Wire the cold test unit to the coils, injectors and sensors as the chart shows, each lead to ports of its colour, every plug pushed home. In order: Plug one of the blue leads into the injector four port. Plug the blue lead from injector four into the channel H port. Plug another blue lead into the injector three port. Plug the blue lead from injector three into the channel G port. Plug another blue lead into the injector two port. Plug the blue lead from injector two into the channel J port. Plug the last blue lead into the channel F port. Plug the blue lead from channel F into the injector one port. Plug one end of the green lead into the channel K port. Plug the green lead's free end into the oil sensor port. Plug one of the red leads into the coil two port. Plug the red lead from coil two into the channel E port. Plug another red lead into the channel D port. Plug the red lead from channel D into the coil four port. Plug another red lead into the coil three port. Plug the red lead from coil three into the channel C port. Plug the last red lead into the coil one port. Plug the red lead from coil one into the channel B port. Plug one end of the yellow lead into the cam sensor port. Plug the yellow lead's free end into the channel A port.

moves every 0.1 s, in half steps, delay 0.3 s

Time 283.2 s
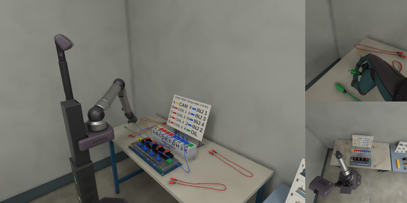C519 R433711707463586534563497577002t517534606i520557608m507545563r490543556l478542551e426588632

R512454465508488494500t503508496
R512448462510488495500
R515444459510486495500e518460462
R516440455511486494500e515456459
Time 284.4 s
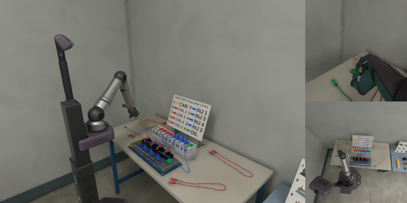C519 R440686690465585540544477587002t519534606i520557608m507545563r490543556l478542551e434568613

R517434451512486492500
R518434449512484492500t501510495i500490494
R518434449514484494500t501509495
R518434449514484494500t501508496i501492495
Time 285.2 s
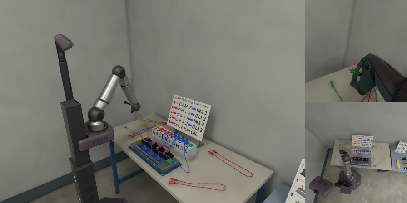C519 R445665675465581547527461588002t520534606i519557608m507545563r490543556l478542551e433556596

R516424458515484495500
R515420462515484495500
R514418464515484495500
R512416468515484498500t500508496
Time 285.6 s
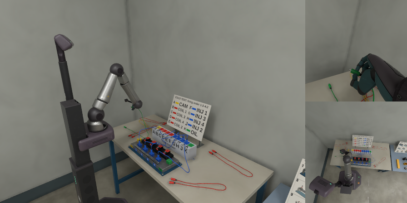C519 R448653668464578550519453586002t519534606i518557608m507545563r490543556l478542551e431551588

R514412469515484498500i502492495
R513410474515484498500
R513406477517484499500
R512402481517484499500
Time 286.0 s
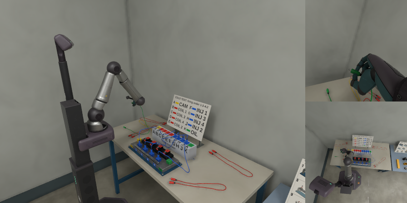C519 R450640663461575554510446583002t519534606i518557608m507545563r490543556l478542551e427547582

R509400484517482499500
R509396487520482499500
R506394490520482499500
R507390493518482500500
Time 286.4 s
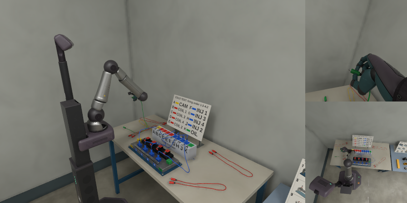C519 R452627660458571556504439579002t519534606i519557608m507545563r490543556l478542551e425545578

R505388494518482500500
R505384497520484502500
R505382497521484500500
R505380497521484500500
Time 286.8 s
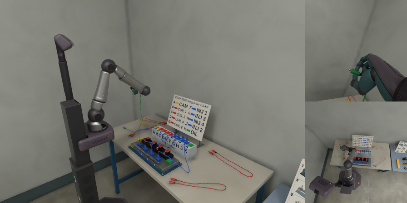C519 R454608659452565559495431572002t519534606i519557608m507545563r490543556l478542551e421543575

R504378498520484499500
R503378497520486499500
R503376497518488498500
R504376496518490498500
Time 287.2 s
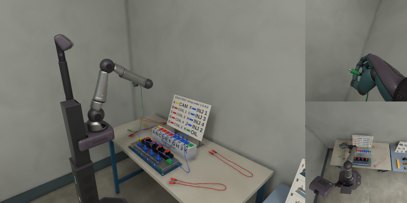C519 R455589659447558561489423563002t519534606i519557608m507545563r490543556l478542551e420542573

R504374496518490498500
R501374496518492498500
R501372496518494498500
R500372494517496496500
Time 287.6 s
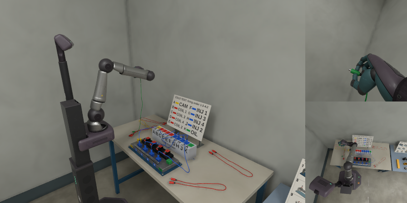C519 R455569659443553563483418554002t519534606i519557607m507545563r490543556l478542551e418542572

R498374493515496495500
R497378492515498495500
R497382492514500496500t500509496i501491495
R498390490514500496500t500508496
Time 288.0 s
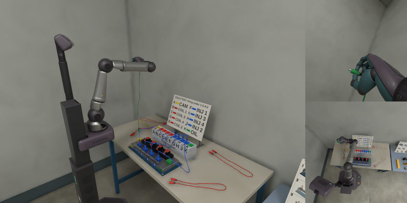C519 R456551659442549565480414547002t519534606i519557607m507545563r490543556l478542551e418541571

R498398490511500497500
R497406492511500497500
R497414492508502497500
R495422493507502498500
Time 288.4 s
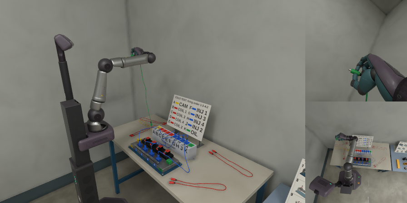C519 R456530658443545569477411540002t519534606i519557607m507545563r490543556l478542551e418542571

R495432493507502498500
R495442493507502498500
R495448493
R495456493
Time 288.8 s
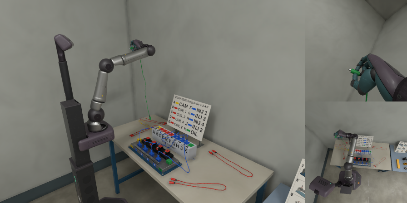C519 R455517658444543571476410536002t519534606i519557607m507545563r490543556l478542551e420542572

R495464493503502500500
R497474495503502500500
R497480495
hold
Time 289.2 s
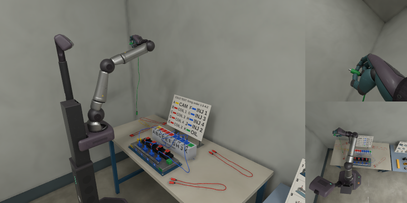C519 R455509657445542572475409534002t519534606i519557607m507545563r490543556l478542551e421543572

hold
hold
hold
hold
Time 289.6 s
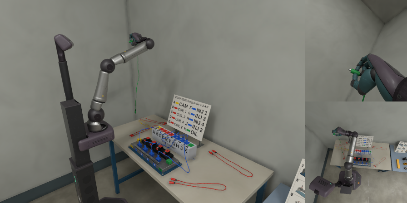C519 R455506657446541573475409533002t519534606i519557607m507545563r490543556l478542551e421543572

hold
hold
hold
hold
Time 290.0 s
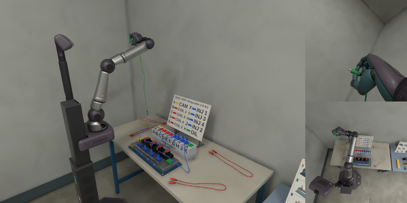C519 R455506657446541573475409533002t519534606i519557607m507545563r490543556l478542551e421543572

hold
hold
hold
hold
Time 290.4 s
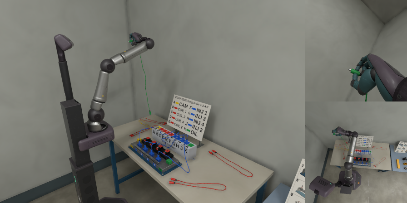C519 R455506657446541573475409533002t519534606i519557607m507545563r490543556l478542551e421543572

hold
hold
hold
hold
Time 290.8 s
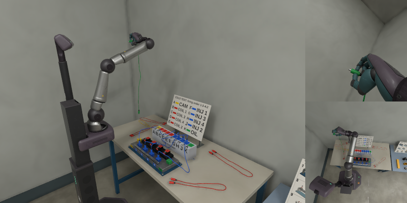C519 R455506657446541573475409533002t519534606i519557607m507545563r490543556l478542551e421543572

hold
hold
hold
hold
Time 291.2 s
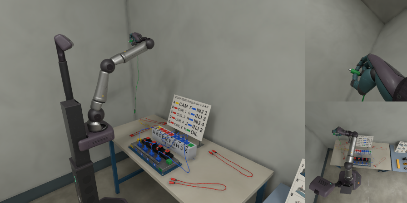C519 R455506657446541573475409533002t519534606i519557607m507545563r490543556l478542551e421543572

Rt499508496
hold
hold
hold
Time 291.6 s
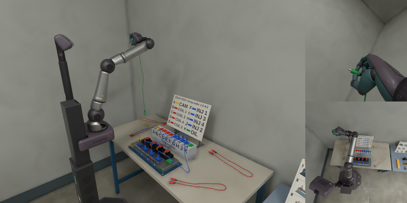C519 R455506657446541573475409533002t519534606i519557607m507545563r490543556l478542551e421543572

hold
hold
hold
hold
